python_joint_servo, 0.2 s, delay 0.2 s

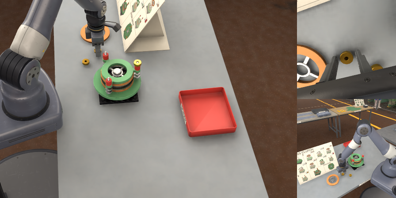R joints -34 54 92 -1 34 52, 426 247 816, 1 0 -100, -30 -95 0, 42. Torso joints 541. Base. Camera -95 -1137 2277, 31 56 -77, 90 -44 5
arm.servo_j([-0.595, 0.939, 1.607, -0.012, 0.591, 0.912])
arm.gripper.move(0.042)
torso.move(0.541)
base.move(0.000, 0.000, 0.000)

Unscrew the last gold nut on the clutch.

arm.servo_j([-0.586, 0.816, 1.629, -0.011, 0.694, 0.919])
